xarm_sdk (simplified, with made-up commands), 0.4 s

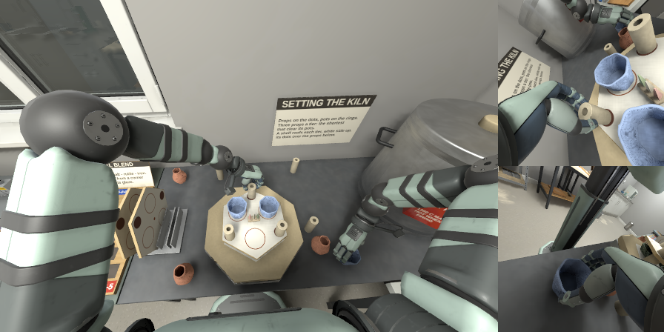R 262 -374 46, -23 -13 -97, -49 87 0, 63, tips 13 0 105, 17 75 106, 3 76 105, -10 76 102. L 478 -46 184, 1 0 -100, -26 97 0, 29, tips 12 -15 104, 17 -56 106, 3 -56 106, -10 -49 102. Base. Head -4 49. Camera 133 -8 698, 66 -5 -75, -7 -100 0
right.set_servo_cartesian([262.0, -373.6, 46.4, 179.9, -15.1, -150.3])
right.set_gripper_position(660)
right.move_thumb(12.7, 0.1, 104.9)
right.move_index(17.4, 74.9, 105.5)
right.move_middle(3.1, 75.6, 105.2)
right.move_ring(-10.4, 75.5, 102.2)
left.set_servo_cartesian([478.0, -45.9, 184.3, -180.0, 0.5, -165.2])
left.set_gripper_position(301)
left.move_thumb(12.4, -15.0, 104.4)
left.move_index(17.4, -56.3, 105.9)
left.move_middle(2.6, -56.0, 105.6)
left.move_ring(-10.5, -49.4, 102.5)
base.move(0.0, 0.0, 0.0)
head.move(-4.0, 48.7)

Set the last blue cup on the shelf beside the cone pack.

right.set_servo_cartesian([261.6, -374.3, 45.5, 179.9, -15.0, -150.3])
right.set_gripper_position(473)
right.move_thumb(12.9, 10.5, 105.8)
right.move_index(17.4, 69.6, 105.4)
right.move_middle(3.0, 71.3, 105.2)
right.move_ring(-10.4, 70.3, 102.1)
left.set_servo_cartesian([475.2, -30.3, 227.6, -183.3, -1.5, -158.9])
left.set_gripper_position(582)
left.move_thumb(12.3, -2.9, 104.5)
left.move_index(17.4, -72.9, 106.0)
left.move_middle(3.6, -72.5, 105.6)
left.move_ring(-10.5, -69.9, 102.4)
base.move(0.1, 0.1, 0.0)
